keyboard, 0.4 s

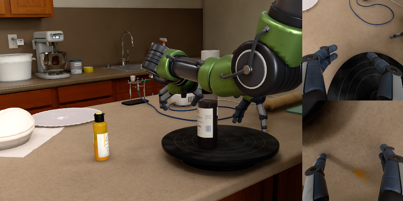R 335 343 1185, -10 99 4, -40 -7 92, 126, tips 0 -75 146, 12 74 147, -12 74 147. L 82 234 1086, -3 67 74, 100 0 5, 73, tips 0 46 145, 12 -45 146, -12 -45 146. Camera 372, -1 20 98, 100 4 0

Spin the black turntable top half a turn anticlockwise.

L> a2 f46 w5
